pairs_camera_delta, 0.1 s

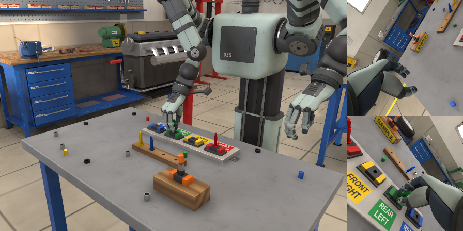R 0 43 965, 1 94 35, -67 27 -69, 5, tips 11 29 105, 20 49 105, 5 43 104, -8 35 49. L 289 38 653, 1 94 34, 84 -19 51, 34, tips 13 -16 104, 20 -62 105, 5 -63 105, -9 -34 55. Base. Camera 411, 0 -94 -34

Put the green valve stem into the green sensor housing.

R: position x=+0 y=-3 z=-2 grip=+14 thumb thumb_x=+1 thumb_y=-7 thumb_z=+0 index index_x=+0 index_y=+8 index_z=+0 middle middle_x=+0 middle_y=+15 middle_z=+1 ring ring_x=+0 ring_y=+0 ring_z=+2 | L: position x=+0 y=+0 z=+0 grip=+1 thumb thumb_x=+0 thumb_y=+1 thumb_z=+0 index index_x=+0 index_y=+0 index_z=+0 middle middle_x=+0 middle_y=+0 middle_z=+0 ring ring_x=+1 ring_y=+1 ring_z=+0 | base forward=+0 left=+0 turn_left=+0.0
